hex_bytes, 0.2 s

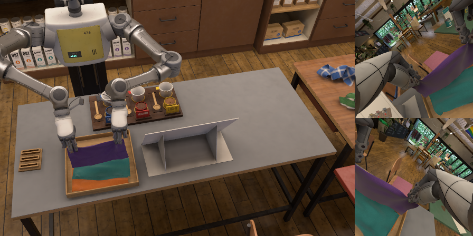R -400 1215 915, 5 98 -19, 26 -20 -94, 0, tips 17 43 136, 26 54 136, 7 55 136, -11 47 60. L -214 1214 962, 3 98 -20, -14 20 97, 0, tips 17 -41 135, 27 -53 135, 8 -53 136, -11 -47 60. Base. Camera 2231, 3 74 67, 100 -3 0

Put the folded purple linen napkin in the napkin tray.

7ED8A3898800800800FFF8008008008008008008008008008008008007FE759893800800800FE9800800800800800800800800800800800800800800800
